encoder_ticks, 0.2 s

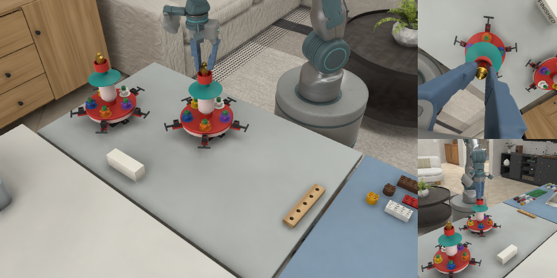R joints 32 7 104 1 69 122, 440 -236 1008, -1 1 -100, 43 -90 -1, 22. Torso joints 35. Base. Camera 1216 465 1640, -56 -49 -67, -64 77 -3
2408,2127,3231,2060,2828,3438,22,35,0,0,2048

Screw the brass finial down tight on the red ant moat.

2412,2120,3247,2057,2813,3746,0,35,0,0,2048
